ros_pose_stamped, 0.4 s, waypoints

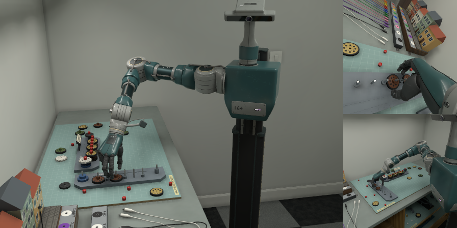R 413 -429 60, 0 0 -100, 100 1 0, 56, tips 15 11 125, 24 83 126, 6 81 125, -10 41 61, -21 40 55. Base. Camera 1489 213 702, -89 -34 -32, -35 94 -1
pose: {position: {x: 0.4129, y: -0.4288, z: 0.0600}, orientation: {x: -0.705, y: -0.709, z: -0.001, w: 0.000}}
gripper: {position: 0.0565}
thumb: {thumb_x: 0.0152, thumb_y: 0.0106, thumb_z: 0.1245}
index: {index_x: 0.0241, index_y: 0.0830, index_z: 0.1258}
middle: {middle_x: 0.0060, middle_y: 0.0811, middle_z: 0.1252}
ring: {ring_x: -0.0097, ring_y: 0.0413, ring_z: 0.0611}
little: {little_x: -0.0214, little_y: 0.0398, little_z: 0.0551}
base: {forward: 0.0000, left: 0.0000, turn_left: 0.000}

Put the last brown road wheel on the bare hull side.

pose: {position: {x: 0.3763, y: -0.4651, z: 0.0944}, orientation: {x: -0.705, y: -0.709, z: -0.001, w: 0.001}}
gripper: {position: 0.0580}
thumb: {thumb_x: 0.0153, thumb_y: 0.0104, thumb_z: 0.1245}
index: {index_x: 0.0241, index_y: 0.0825, index_z: 0.1258}
middle: {middle_x: 0.0060, middle_y: 0.0822, middle_z: 0.1252}
ring: {ring_x: -0.0096, ring_y: 0.0408, ring_z: 0.0648}
little: {little_x: -0.0204, little_y: 0.0388, little_z: 0.0581}
base: {forward: -0.0003, left: -0.0001, turn_left: -0.001}
